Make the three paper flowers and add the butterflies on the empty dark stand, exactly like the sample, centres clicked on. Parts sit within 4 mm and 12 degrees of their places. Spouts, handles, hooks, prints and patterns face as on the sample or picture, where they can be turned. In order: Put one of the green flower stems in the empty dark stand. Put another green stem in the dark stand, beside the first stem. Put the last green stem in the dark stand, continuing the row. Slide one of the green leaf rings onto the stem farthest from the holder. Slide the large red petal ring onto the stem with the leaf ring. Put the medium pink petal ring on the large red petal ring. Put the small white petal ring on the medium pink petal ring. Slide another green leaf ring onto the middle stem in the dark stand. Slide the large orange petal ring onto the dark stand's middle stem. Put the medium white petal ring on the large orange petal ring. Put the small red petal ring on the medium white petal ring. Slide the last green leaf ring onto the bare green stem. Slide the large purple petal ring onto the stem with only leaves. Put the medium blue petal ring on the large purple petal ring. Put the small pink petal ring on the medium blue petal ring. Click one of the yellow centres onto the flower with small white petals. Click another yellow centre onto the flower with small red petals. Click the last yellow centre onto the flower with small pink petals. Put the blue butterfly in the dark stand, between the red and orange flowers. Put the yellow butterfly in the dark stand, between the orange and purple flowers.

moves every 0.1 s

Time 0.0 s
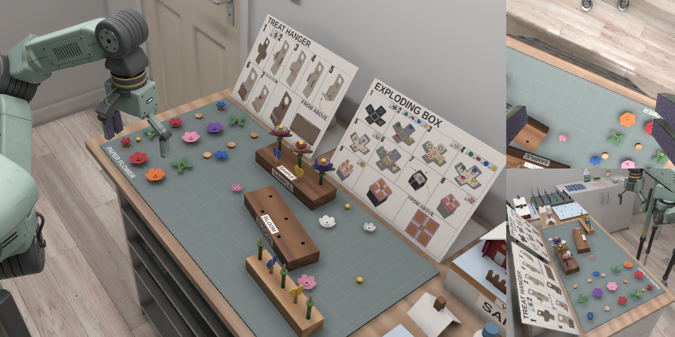C540 R442672471500600500414500551120e370655503

hold
R500497500
R500490500e500491500
R500484500e500483500
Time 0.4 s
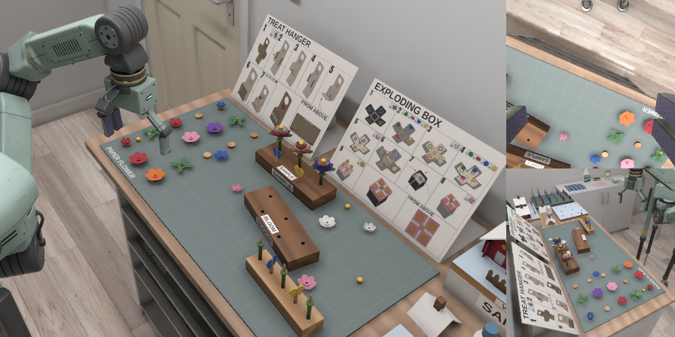C540 R442669471500600500414500551120e371654503

R500482500e499481501
R500488500e499487501
hold
hold
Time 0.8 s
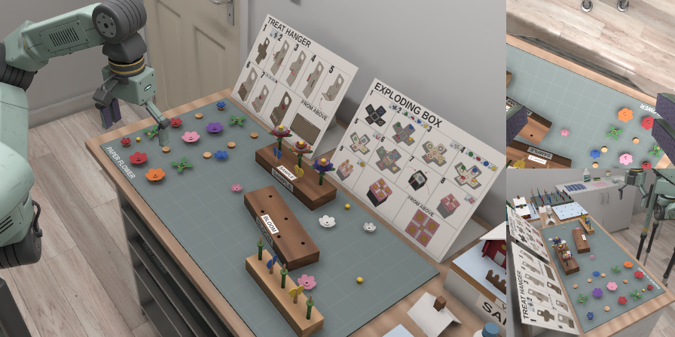C540 R442665471500600500414500551120e370648503

hold
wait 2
B501501498
B505502488
B512505473
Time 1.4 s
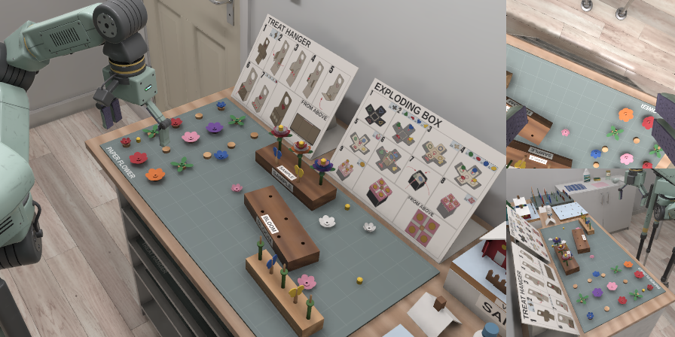C540 R443665470500600500415500552120e372648504

B520509457
B526511444
B530513435
B532513431
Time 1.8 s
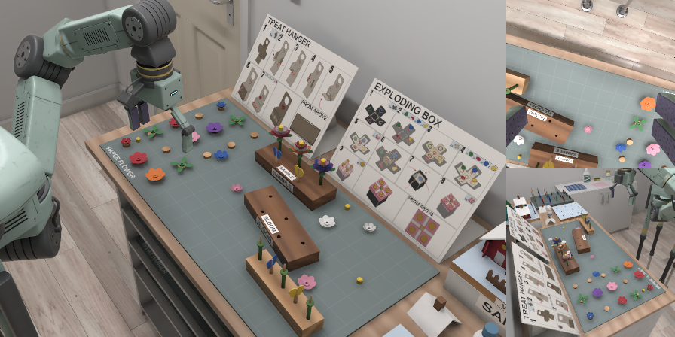C540 R458665467500600500423500564120e392648510

B533513429
B531512434
B527512440
B522510451
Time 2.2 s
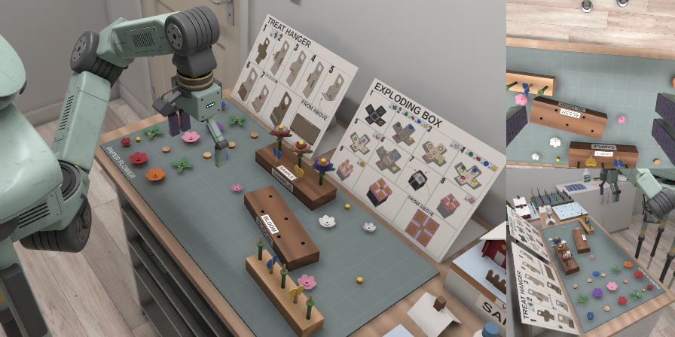C540 R475665459500600500437500578120e419648514

B515507465
B508503482
hold
hold
